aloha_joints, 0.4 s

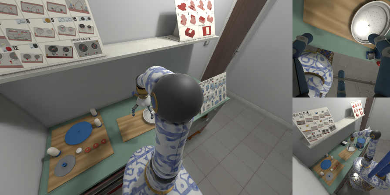R joints 2 1 -13 122 0 56 87, 383 -87 1090, 0 -1 -100, -21 -98 1, 126, tips 0 -73 147, 61 35 147, -61 35 147. Torso joints 594. Base. Camera 12 109 1623, 63 -36 -69, -50 -87 0
[0.035, 0.023, -0.225, 2.133, -0.007, 0.985, 1.522, 0.89, 0.000, -0.073, 0.147, 0.061, 0.035, 0.147, -0.061, 0.035, 0.147, 0.594, 0.000, 0.000, 0.000]

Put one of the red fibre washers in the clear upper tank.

[-0.052, 0.041, -0.141, 2.182, 0.007, 0.913, 1.587, 0.80, 0.000, -0.067, 0.147, 0.055, 0.032, 0.147, -0.055, 0.032, 0.147, 0.594, 0.000, 0.000, 0.000]
